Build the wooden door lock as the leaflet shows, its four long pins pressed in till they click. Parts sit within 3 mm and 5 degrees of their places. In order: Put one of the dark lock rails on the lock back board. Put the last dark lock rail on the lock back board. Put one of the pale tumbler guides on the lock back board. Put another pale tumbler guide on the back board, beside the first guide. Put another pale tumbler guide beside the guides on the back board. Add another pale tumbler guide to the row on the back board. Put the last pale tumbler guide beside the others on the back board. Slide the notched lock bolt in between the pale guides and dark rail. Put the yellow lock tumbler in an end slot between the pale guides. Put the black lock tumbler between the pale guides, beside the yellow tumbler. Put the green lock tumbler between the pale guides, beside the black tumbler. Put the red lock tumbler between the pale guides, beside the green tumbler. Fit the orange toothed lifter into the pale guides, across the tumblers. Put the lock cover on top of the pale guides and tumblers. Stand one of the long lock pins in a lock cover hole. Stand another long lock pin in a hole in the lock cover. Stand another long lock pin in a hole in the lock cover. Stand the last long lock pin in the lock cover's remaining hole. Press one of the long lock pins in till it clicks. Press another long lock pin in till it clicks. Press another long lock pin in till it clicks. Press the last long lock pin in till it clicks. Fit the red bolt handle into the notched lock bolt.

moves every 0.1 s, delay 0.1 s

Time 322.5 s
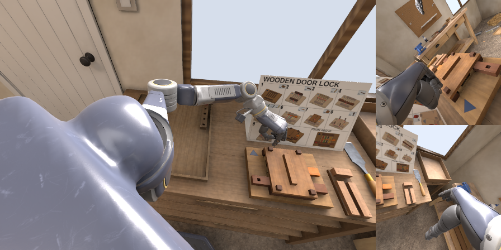C549 R639574257500600500581500559096t515488623i521606624m504606625r487607622l472604602e615565175 L588630343526595480425532557000t521456581i517450625m506457575r490460566l477461559e483579354 E554549

Li500501500
hold
hold
Lt500500502i500497501
Lt499501514i498482504
Lt497517537i497462504l501500500
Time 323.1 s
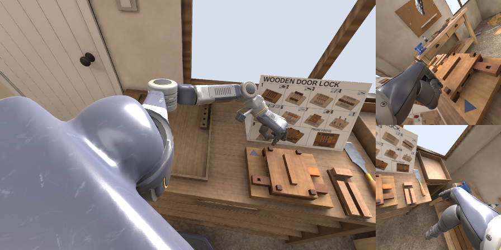C549 R639574257500600500581500559096t515488623i521606624m504606625r487607622l472604602e615565175 L589630343526595480425532557000t521456581i517452624m506457575r490460566l477461559e484579354 E554549

Lt494544541i498454500
Lt495554527i500458495
Lt497540509l501500500
Lt499520498
Lt500507499i500493498
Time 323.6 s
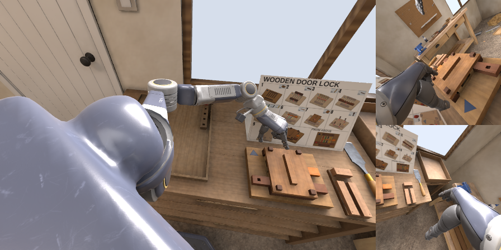C549 R639574257500600500581500559096t515488623i521606624m504606625r487607622l472604602e615565175 L589630343526595480425532557061t515505624i515401626m506457575r490460566l478461559e484579354 E554549

hold
hold
hold
hold
Le501507498
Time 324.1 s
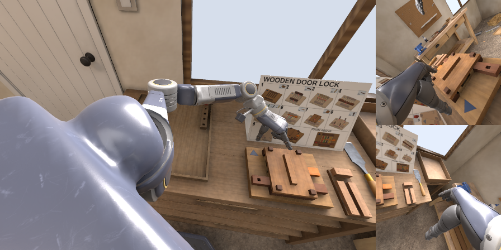C549 R639574257500600500581500559096t515488623i521606624m504606625r487607622l472604602e615565175 L589630343526595480425532557071t515512623i515395624m506457575r490460566l479461559e484579354 E554549

Le501517494
Le502524490
Le503526488
Le505526487
Le507524487
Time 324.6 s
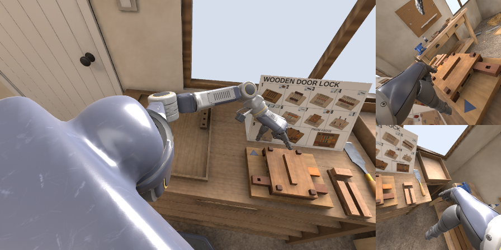C549 R639574257500600500581500559096t515488623i521606624m504606625r487607622l472604602e615565175 L589630343526595480425532557072t515512623i515395624m506457575r490460566l479461559e484588350 E554549

Le508523486
Le509522485
Le511521485
Le512519485
Le513517484
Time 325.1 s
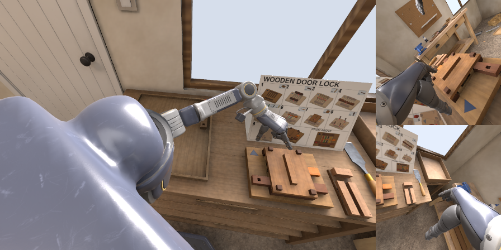C549 R639574257500600500581500559096t515488623i521606624m504606625r487607622l472604602e615565175 L588630343526595480425532557072t515512623i515395624m506457575r490460566l479461559e487600342 E554549

Le514515484
Le514514484
L499498500t500492501i500503501e514512485
L499492500t500484501i500511501e510506492
L498484500500498500500t500484501i500511501e504499500
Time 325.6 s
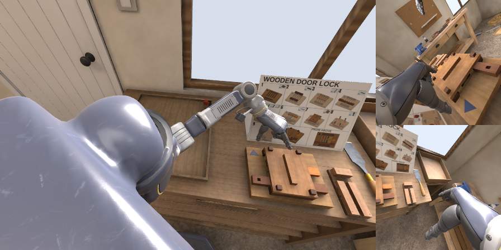C549 R639574257500600500581500559096t515488623i521606624m504606625r487607622l472604602e615565175 L588629343526595480425532557067t515508624i515396624m506457575r490460566l479461559e494609333 E554549

L492480509501494500500t500487500i500513500
L484481520501489501500t500487500i500513500
L474488531501482502500t500485500i500513500
L467495540501475503500t500485500i500513500
L465499545501469504500t500489500i500512500
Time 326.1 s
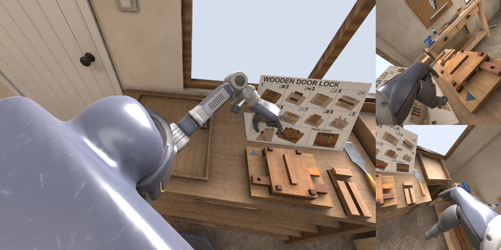C549 R639574257500600500581500559096t515488623i521606624m504606625r487607622l472604602e615565175 L580622354527595488413530540032t515485624i515418625m506457575r490460566l479461559e490610333 E554549

L465499545501466505500t500493500i500512500
L466499543501464505500t500499500i500503500m500500499r500500499e481508491
L468499541500463505500t500501500i500501500r500500501e485506493
L469499540499464505500t500500499i500502500r500500501e491504495
L470499539499464505500t500495499i500507499m500500499r500500499l500500499e496501497
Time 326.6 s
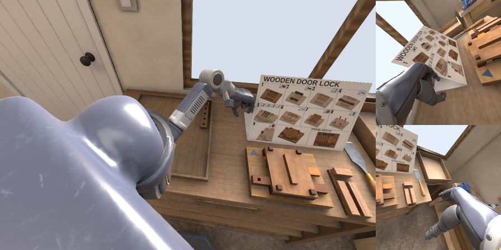C549 R639574257500600500581500559096t515488623i521606624m504606625r487607622l472604602e615565175 L562621379521598504405521477020t515478624i515428625m506457574r490460566l479461559e479615327 E554549

L470499540498464504500t499500500i499500500m500500501r500500499l501500500e499499501
L470500541497464504500t500496500i500503500m500499500l500500499e502496505
L469500543497463504500t500500501i500499501m500500501l500500501e504492510
L468500544497464504500t500498500i500503500l500500501
L466503546496466503500t500501500i499500500r500500501
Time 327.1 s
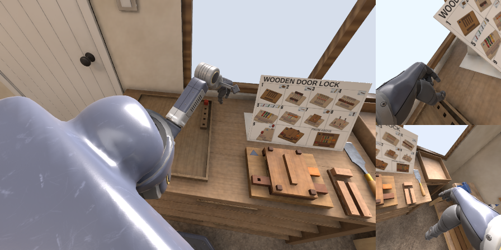C549 R639574257500600500581500559096t515488623i521606624m504606625r487607622l472604602e615565175 L545622403508599509441512420015t515474624i515431626m506456574r490460566l479461559e478614329 E554549

L466509545496469502500t500501500
L473518537497475502500i500499500
L481526526498482501500
L490528513499489501500
L497526503500495501500
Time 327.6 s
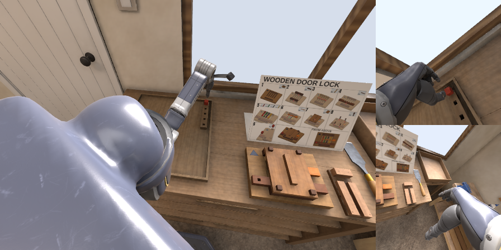C549 R639574257500600500581500559096t515488623i521606624m504606625r487607622l472604602e615565175 L530631422502600505483505402016t515475624i515431625m506457574r490460566l479461560e481609334 E554549

L500518499
L500510498
L500504499
L500502499
L499501499
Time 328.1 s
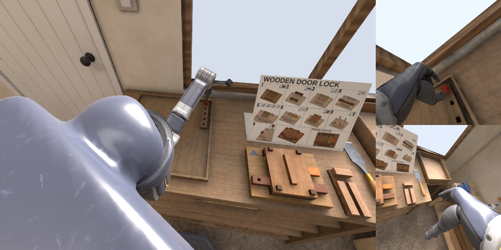C549 R639574257500600500581500559096t515488623i521606624m504606625r487607622l472604602e615565175 L530638423501600505486505401016t515475624i515431625m506457574r490460566l479461560e482611332 E554549

hold
hold
hold
L499505498
L498510498e497502499
L498512498
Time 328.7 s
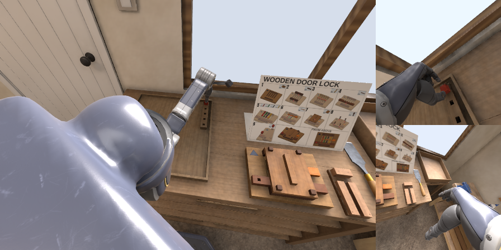C549 R639574257500600500581500559096t515488623i521606624m504606625r487607622l472604602e615565175 L530639422501600505485505401016t515475624i515431625m506457574r490460566l479461560e482612332 E554549

L499510499
L500506499
hold
hold
L499500499t500496500i500504500
Lt500495500i500505500
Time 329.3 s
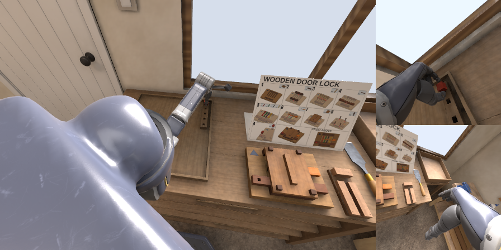C549 R639574257500600500581500559096t515488623i521606624m504606625r487607622l472604602e615565175 L530643422501600505485505401016t515475624i515431625m506457574r490460566l479461560e481612331 E554549

L499500499i500505500
Lt500496500i500505500
Lt500496500i500506500
Lt501486496i502515495m500500499r500500498l500500498
Lt503470488i506530486m500500497r500500497
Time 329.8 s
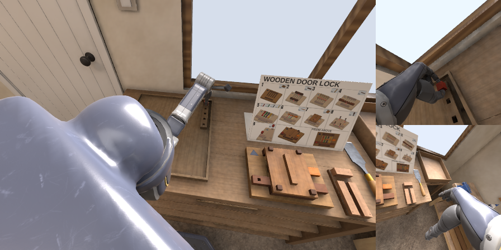C549 R639574257500600500581500559096t515488623i521606624m504606625r487607622l472604602e615565175 L529644422501600505485505401009t515470625i515436626m506457574r490460566l479461560e481613331 E554549

Lt506459478i509539476l501500497
L500497499t505459478i508538477m500500497r500500497l501499497
L500491499t505458478i508539477m500500497r500500497
L500483498m500500497r500500497l501500498
L501473494i508540476m500500497r500500497l500500498
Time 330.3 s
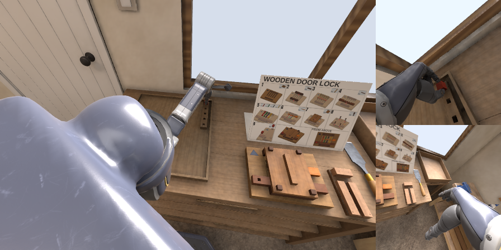C549 R639574257500600500581500559096t515488623i521606624m504606625r487607622l472604602e615565175 L530642422501600505485505401006t515468624i516438625m507456571r490460562l479460556e481612331 E554549

L503465489
L506466481499500500500m500500497r500499497l500500498
L509472474
L508481476m500500497r500499498l500499498
L506489482
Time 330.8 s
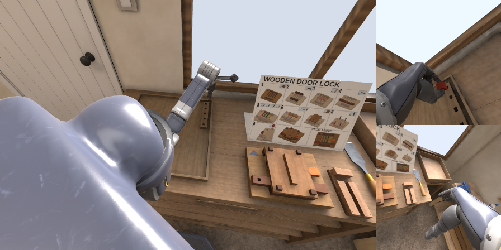C549 R639574257500600500581500559096t515488623i521606624m504606625r487607622l472604602e615565175 L532627414501600505485505401006t515468624i516438625m507456566r490459558l479460553e482611332 E554549

L503495490t506459478m500499498r499499498
hold
Lm500499498r500499499l500499499
hold
Lr500498499e496497502
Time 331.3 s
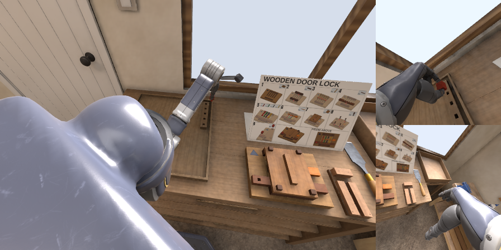C549 R639574257500600500581500559096t515488623i521606624m504606625r487607622l472604602e615565175 L534624410501600504486504401006t515468624i516438625m507455564r490458556l478459552e483612331 E554549

Le487492507
Le478487512
Le475483515
L499499499e475480516
Le475477516
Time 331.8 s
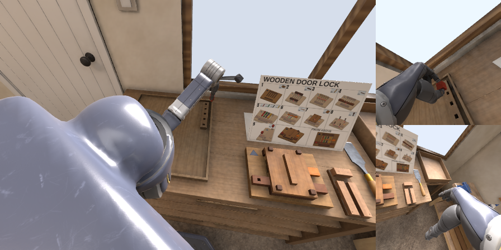C549 R639574257500600500581500559096t515488623i521606624m504606625r487607622l472604602e615565175 L534624410501600504486504401006t515468624i516438625m507455563r490457556l478458551e474607336 E554549

Le477474516
Le478471515
Le480468515
Le483465515
Le486463514
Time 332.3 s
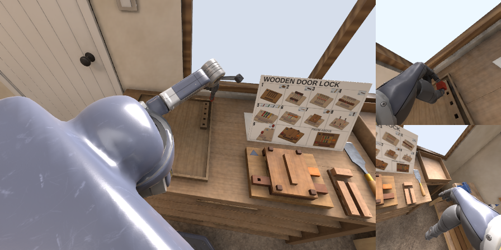C549 R639574257500600500581500559096t515488623i521606624m504606625r487607622l472604602e615565175 L534624410501600504486504401006t515468624i516438625m507455563r490457556l478458551e462592344 E554549

L500499499t507460478e489461513
Le492459512
Le496457511
L499499499e499457509
Le502456507
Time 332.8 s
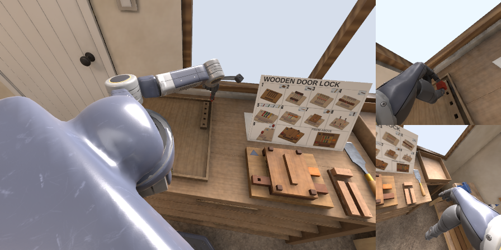C549 R639574257500600500581500559096t515488623i521606624m504606625r487607622l472604602e615565175 L534624410501600504486504401006t516467624i516438625m507455563r490457556l478458551e456571351 E554549

Le508457507
Le511456504
Le516459503
Le519460501
Le518469500
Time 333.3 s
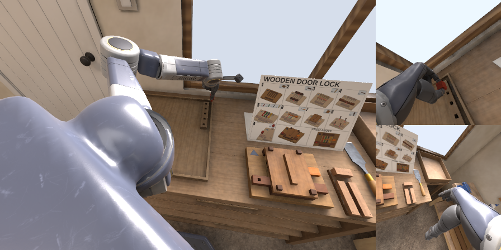C549 R639574257500600500581500559096t515488623i521606624m504606625r487607622l472604602e615565175 L534624410501600504486504401006t516467624i516437625m507455563r490457556l478458551e460547353 E554549

hold
L499499499
hold
hold
L502497492e500504501
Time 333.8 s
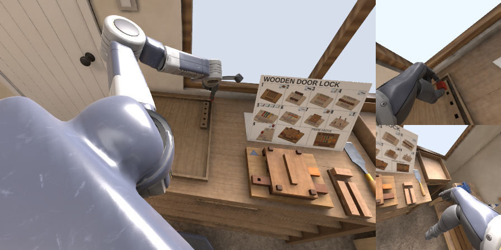C549 R639574257500600500581500559096t515488623i521606624m504606625r487607622l472604602e615565175 L534624410501600504486504401006t516467624i516437625m507455563r490457556l478458551e464539353 E554549

L506495483e495506500
L510496471
L513497461
L517498451e511497502
L520499445500499500500e513504504
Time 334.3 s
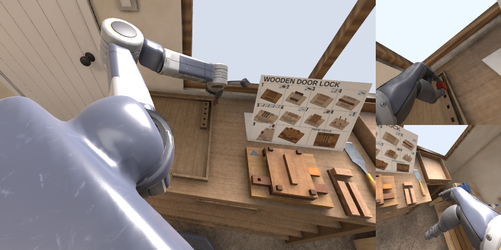C549 R639574257500600500581500559096t515488623i521606624m504606625r487607622l472604602e615565175 L538623398501600504486504401006t516467624i516437625m507455563r490457556l478458551e463540353 E554549

L521500443e516515507
L521500443e522513507
L520500443e531507506
L520500443e537506505
L521499443e543508503
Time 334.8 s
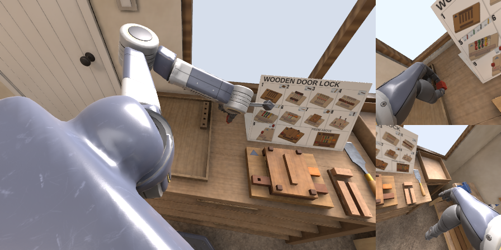C549 R639574257500600500581500559096t515488623i521606624m504606625r487607622l472604602e615565175 L549623368501600505486505401006t516467624i516437625m507455563r490457556l478458551e474544356 E554549

L521500443e548510500
L520500443e553506496
L520500443e558505490
L520500443e559509485
L520502444e556515481
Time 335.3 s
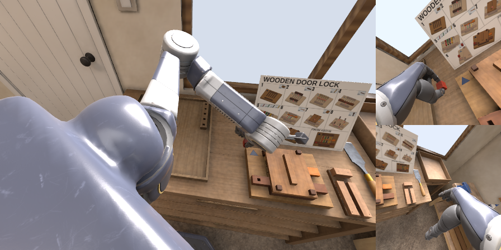C549 R639574257500600500581500559096t515488623i521606624m504606625r487607622l472604602e615565175 L561623337501600505487505401006t516467624i516437625m507455563r490457556l478458551e500547355 E554549

L518507449499499500500e551517478
L515514457e542518479
L509518473500500500500
L503520487
L500515496
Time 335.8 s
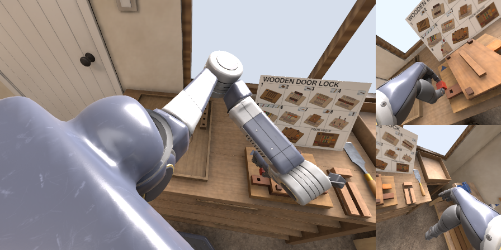C549 R639574257500600500581500559096t515488623i521606624m504606625r487607622l472604602e615565176 L569629313501600505487505401006t516467624i516437625m507455563r490457556l478458551e525556345 E554549

L499509500
L499504500
L499502500
hold
hold
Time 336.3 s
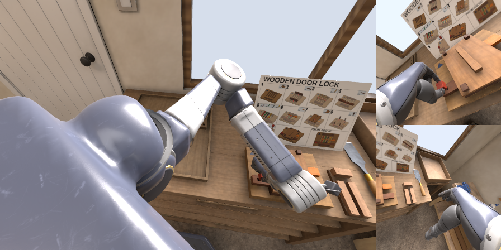C549 R639574257500600500581500559096t515488623i521606624m504606625r487607622l472604602e615565175 L570634311501600504487504401006t516467624i516437625m507455563r490457556l478458551e526559343 E554549

hold
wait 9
L498502501
L497505501501500500500
L498506501
L499506500
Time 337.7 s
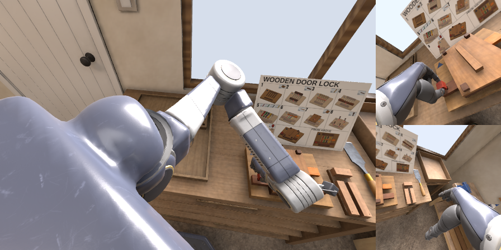C549 R639574257500600500581500559096t515488623i521606624m504606625r487607622l472604602e615565175 L570635312501600505487505401006t516467624i516437625m507455563r490457556l478458551e526560343 E554549

L499506500
L498506500t507461480i509542476
L498506500
hold
hold
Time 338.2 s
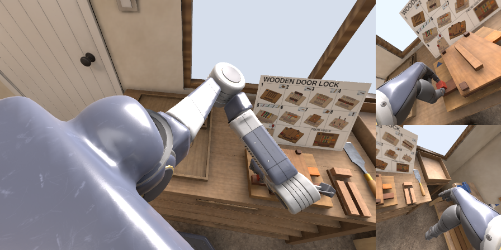C549 R639574257500600500581500558096t515488623i521606624m504606625r487607622l472604602e615565176 L570637312501600505487506401006t517467624i515437625m507455562r490457556l478458551e526562343 E554549

L499503500
hold
L499505500
L499507500t504461480e503499498
L499509500e503500498
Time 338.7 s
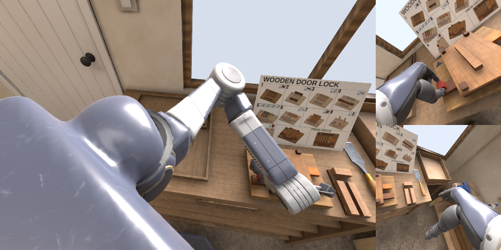C549 R639574257500600500581500559096t515488623i521606624m504606625r487607622l472604602e615565176 L570638312501600505487506401006t517467624i515437625m507455562r490457556l478458551e527562343 E554549

L499511500e501505499
L499512500
L498511500
L498509500t505461479i509541476
L499510500
